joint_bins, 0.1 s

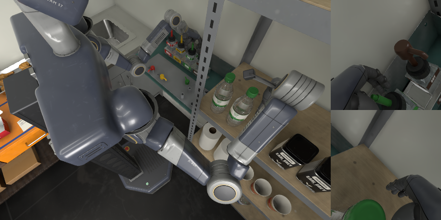R joints 63 69 -42 94 70 -99 -6, 493 -356 1230, 0 0 -100, 94 34 0, 96, tips 15 -12 123, 21 106 124, 4 106 125, -13 107 122, -28 104 102. L joints 2 39 -3 82 11 -85 -13, 607 159 1053, 0 0 -100, -96 29 0, 55, tips 17 -12 125, 24 -81 125, 6 -81 126, -10 -42 58, -22 -41 52. Torso joints 716. Base. Camera 59 -432 1744, 23 43 -87, 82 -57 -7

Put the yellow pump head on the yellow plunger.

128 128 128 128 128 128 128 255 128 128 128 128 128 128 128 128 128 128 128 128 128 128 128 128 136 128 132 128 117 130 142 127 127 128 128 128 128 128 128 128 128 129 132 129 128 131 128 128 128 128
